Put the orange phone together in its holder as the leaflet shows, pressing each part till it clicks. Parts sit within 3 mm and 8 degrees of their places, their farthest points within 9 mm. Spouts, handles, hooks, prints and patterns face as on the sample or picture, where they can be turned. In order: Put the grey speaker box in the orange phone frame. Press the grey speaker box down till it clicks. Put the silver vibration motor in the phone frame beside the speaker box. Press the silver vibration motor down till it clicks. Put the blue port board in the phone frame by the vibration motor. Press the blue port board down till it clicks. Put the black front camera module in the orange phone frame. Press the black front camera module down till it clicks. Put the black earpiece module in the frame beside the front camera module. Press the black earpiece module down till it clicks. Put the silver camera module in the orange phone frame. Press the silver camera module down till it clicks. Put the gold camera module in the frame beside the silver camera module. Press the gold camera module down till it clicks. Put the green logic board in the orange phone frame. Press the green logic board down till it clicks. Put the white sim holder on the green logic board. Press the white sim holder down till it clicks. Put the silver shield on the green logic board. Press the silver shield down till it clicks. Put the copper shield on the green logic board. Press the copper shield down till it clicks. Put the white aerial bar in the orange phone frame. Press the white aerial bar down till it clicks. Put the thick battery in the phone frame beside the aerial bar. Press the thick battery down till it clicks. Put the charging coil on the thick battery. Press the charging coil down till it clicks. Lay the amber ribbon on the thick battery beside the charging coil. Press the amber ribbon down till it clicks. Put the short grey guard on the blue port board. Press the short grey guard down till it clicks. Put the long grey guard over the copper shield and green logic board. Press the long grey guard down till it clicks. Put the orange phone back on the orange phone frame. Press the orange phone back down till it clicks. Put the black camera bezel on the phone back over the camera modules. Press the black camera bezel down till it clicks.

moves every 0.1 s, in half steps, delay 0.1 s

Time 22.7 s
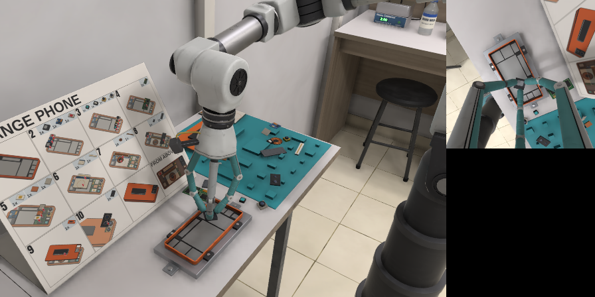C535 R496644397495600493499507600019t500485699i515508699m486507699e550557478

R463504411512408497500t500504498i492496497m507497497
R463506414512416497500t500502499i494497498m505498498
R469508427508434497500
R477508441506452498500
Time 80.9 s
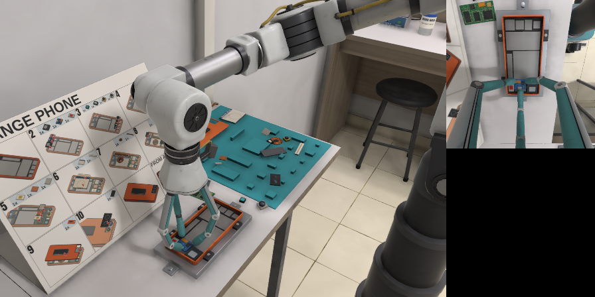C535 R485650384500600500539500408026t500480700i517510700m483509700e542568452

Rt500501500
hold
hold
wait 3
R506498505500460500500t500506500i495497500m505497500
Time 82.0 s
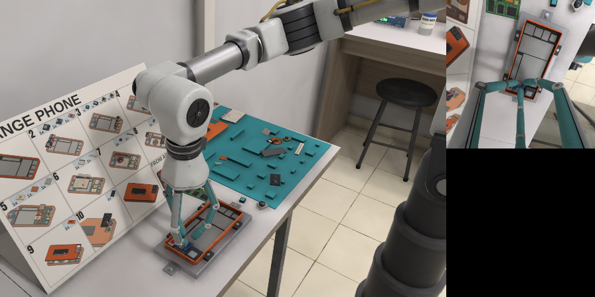C535 R486649386500600500573500431014t500487700i512507700m488507700e542566455

R514500517500382500500
R511506512500414500500
R506514505
R503514501500480500500
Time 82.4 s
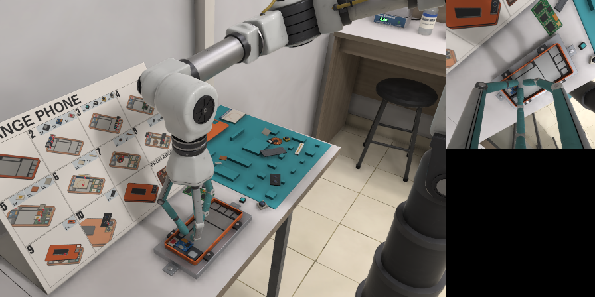C535 R488649389500600500598500480012t500488700i511506700m489506700e542563459

R501510497
R499504496
R497502492
R498500489
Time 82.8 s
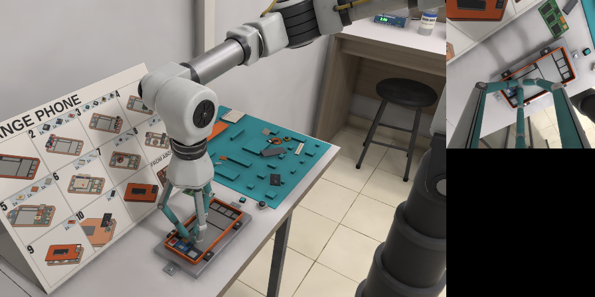C535 R488651389500600500599500489012t500488700i511506700m489506700e542563458

R497500488
R497498488
R495498489
hold
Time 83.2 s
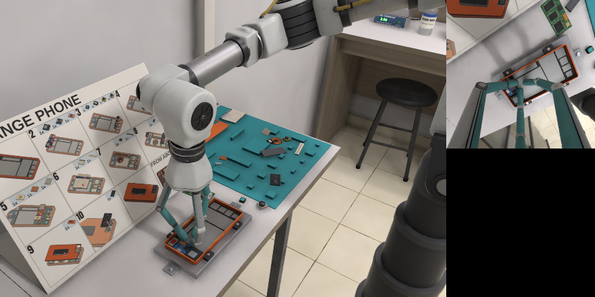C535 R487651388500600500599500489012t500488700i511506700m489506700e542563457

hold
R499492496
R501486497t500498500m499500500
R501486497
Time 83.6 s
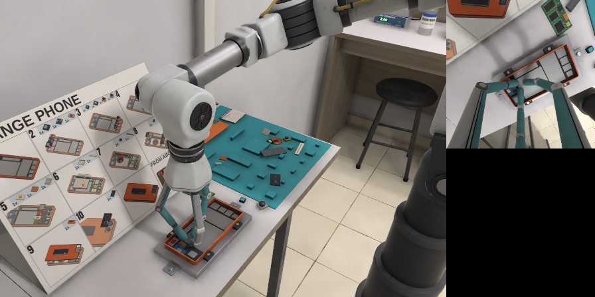C535 R487651387500600500599500489011t500488699i511506700m489506700e541563456

hold
hold
hold
R486496480t500502500i498499500m502499500
R475496464t500505498i492496497m507496497
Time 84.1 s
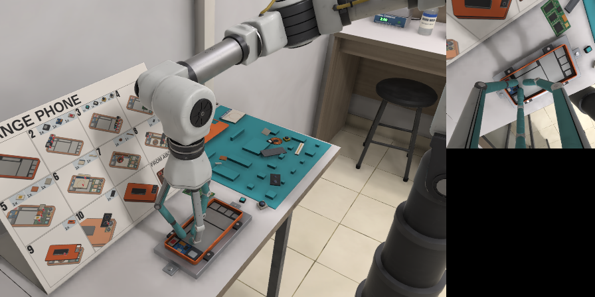C535 R487649387500600500599500489013t500487699i511506700m489506700e541562457

R474500462t500502500i498499500m502499500
R485508474t500505498i493496497m507496497
R493518490t500511496i487492494m514492494
R499528498t500499501i503502501m498501501
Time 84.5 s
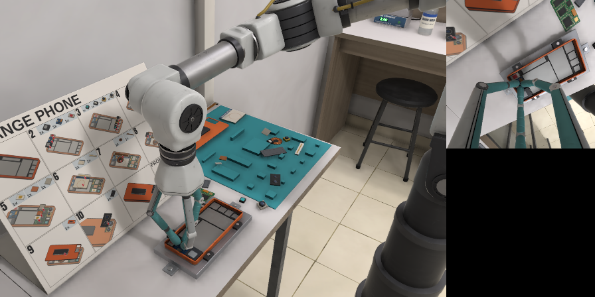C535 R483650382500600500599500489003t500491698i506503699m493504698e539562451

R502534499m496503502
R502540499
R502542499t500495503i505503503m495503503
Rt500494503i506504503m494503503
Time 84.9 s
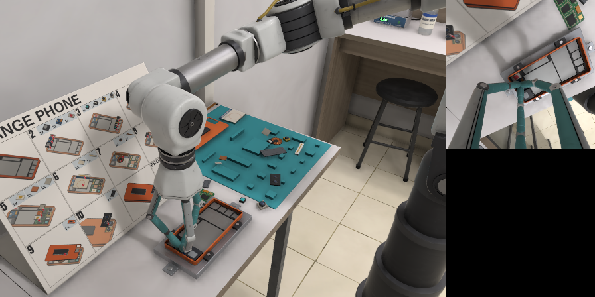C535 R483651382500600499599500489000t500494697i505503697m495503697e539563450

Rt500497502i501501502m499500502
Rt500501500i496497499m504497499
Rt500506499i490494497m510494497
Rt500508497i487492495m513492495
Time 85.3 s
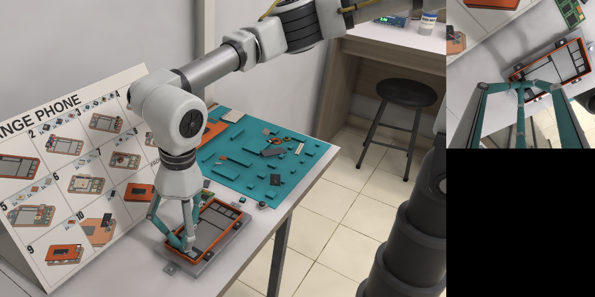C535 R483651382499600499599501489000t500495697i505503697m495503697e539563449

R502524499t500514495i480488491m520488491
R503498498t500515494i479487490m521487490
R504464499t500518493i475485488m525485488
R503426498t500519492i474485487m526485487
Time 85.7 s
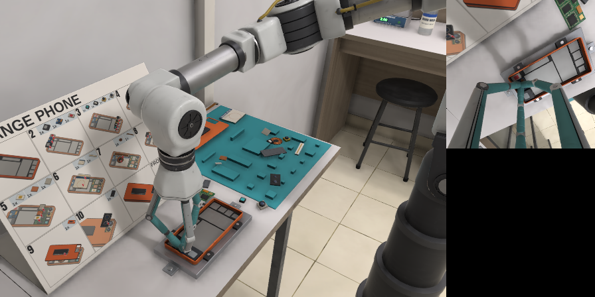C535 R483651382500600500599500489000t500495696i504502696m496502696e539563449

R503412498t500518493i475486488m524486488
R504434499t500494503i505503503m495503503
R503468501t500498501i497499500m503499500
Rt500495502i505503502m495503502
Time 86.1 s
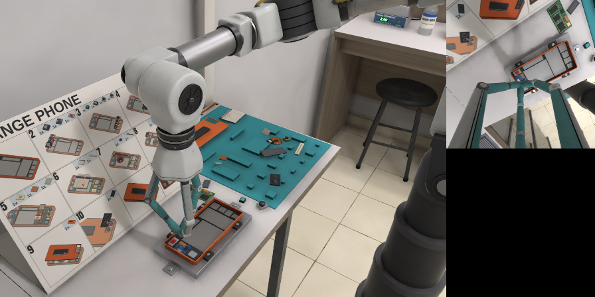C535 R483640382500600500599500489000t500493698i505502698m495503698e538558452

hold
hold
Rt500500501
hold
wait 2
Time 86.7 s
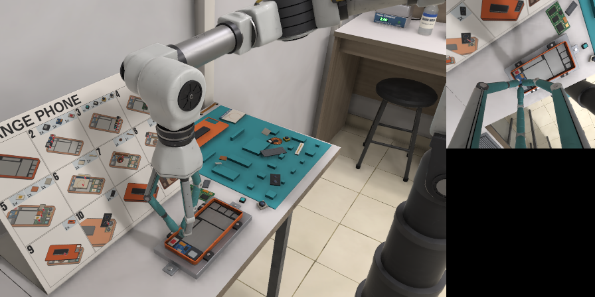C535 R483640382500600500599500489008t500490700i509505699m491505699e538557452

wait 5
R515496514500498500500t500497500i502502500m498501500
R530494533500496500500
R553494560500492500500
R570496581500490500500
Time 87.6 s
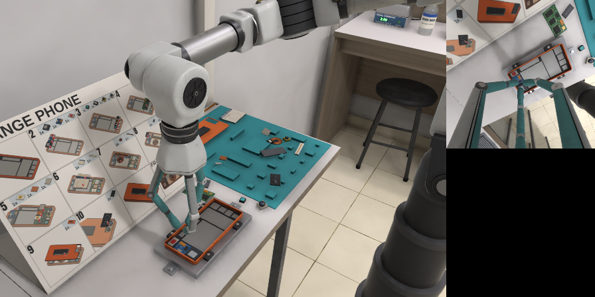C535 R486639385500600500600500490012t500487700i511506699m489506699e539557455

R582498594500488500500
R588502600500486500500
R589504602502484499500
R588506600502484499500
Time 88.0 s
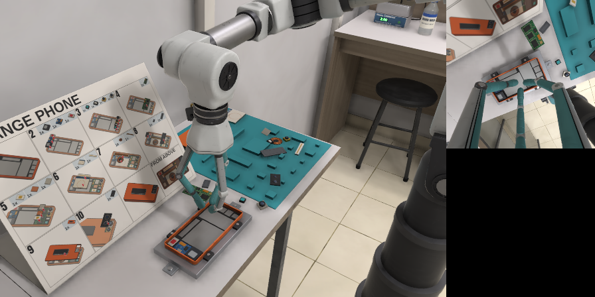C535 R496639398499600500600501496013t500487700i511507699m489506699e546557472

R583508596501486497500
R577510588501488497500
R562510569501490497500
R546508549
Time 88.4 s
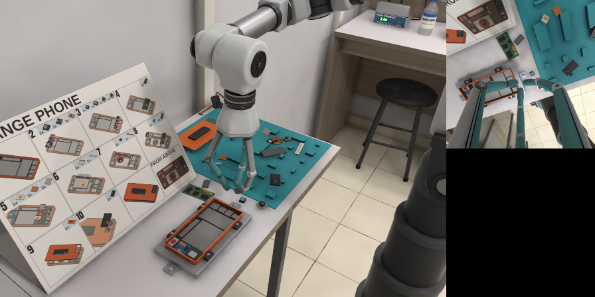C535 R512641416500600500600501505013t500487700i511507699m489506699e558556489

R526506528
hold
hold
hold
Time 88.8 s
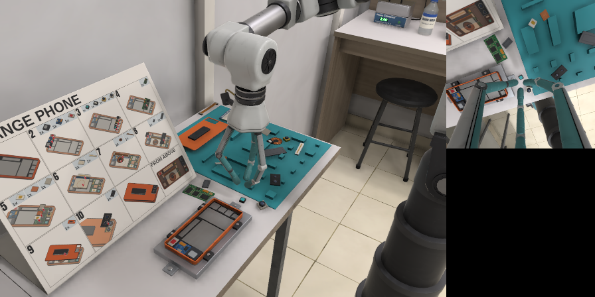C535 R516642422500600500600500507013t500487700i511507699m489506699e564556495

hold
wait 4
R501536497
R501570497501500502500
R501576497
